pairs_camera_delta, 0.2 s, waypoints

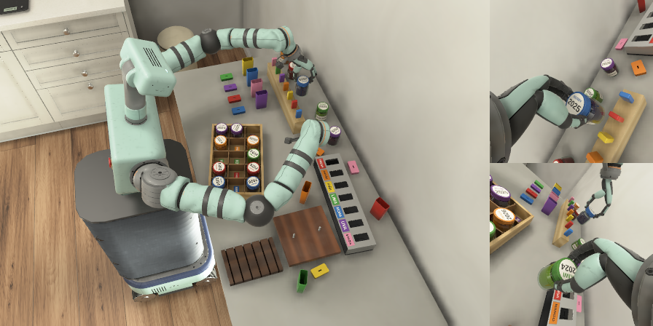R 211 -71 1408, 0 56 83, 15 -82 56, 39, tips 14 9 105, 18 61 106, 3 60 105. L 223 -320 1558, 0 56 83, -100 -7 5, 38, tips 14 -14 104, 17 -66 105, 3 -63 105. Base. Camera 2158, 0 -57 -82

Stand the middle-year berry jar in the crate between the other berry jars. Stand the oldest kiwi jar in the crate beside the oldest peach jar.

R: position x=+2 y=+13 z=-10 rotation rx=-0.5 ry=+1.4 rz=+2.1 grip=-15 thumb thumb_x=+1 thumb_y=+22 thumb_z=-3 index index_x=-1 index_y=-14 index_z=-3 middle middle_x=+0 middle_y=-8 middle_z=-2 | L: position x=-30 y=+37 z=-25 rotation rx=-0.5 ry=+2.1 rz=+4.0 grip=-15 thumb thumb_x=+1 thumb_y=-21 thumb_z=-5 index index_x=-1 index_y=+13 index_z=-2 middle middle_x=+1 middle_y=+8 middle_z=-2 | base forward=+0 left=+0 turn_left=+0.0
